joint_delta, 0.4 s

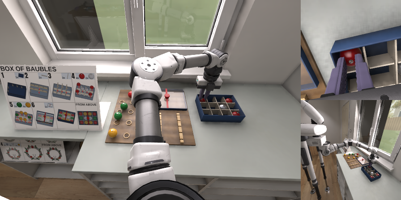R joints -27 104 102 77 72 83 -60, 831 -109 56, -3 -1 -100, 24 -97 0, 15. Torso joints 545. Base. Head 16 45. Camera 248 22 559, 68 19 -71, 28 -96 0

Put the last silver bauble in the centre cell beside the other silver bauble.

R497513488488483528522500 B500500500
